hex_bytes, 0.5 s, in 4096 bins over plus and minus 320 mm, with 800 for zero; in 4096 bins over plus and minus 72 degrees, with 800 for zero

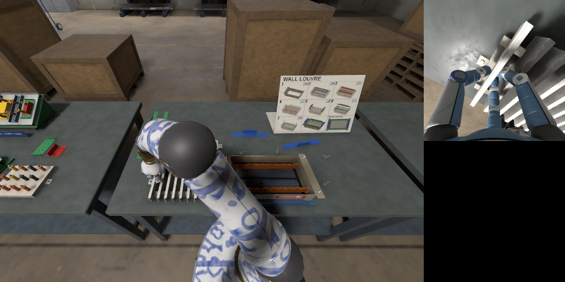R -254 657 357, -14 99 0, 99 14 0, 5, tips 0 -16 147, 6 4 148, -7 4 148. Base. Head 0 49. Camera 1547, 0 75 66, 100 0 0

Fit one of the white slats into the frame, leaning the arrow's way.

8007D06C78348017FFFE98008617D47A07C47B58647C67B2800800800800800
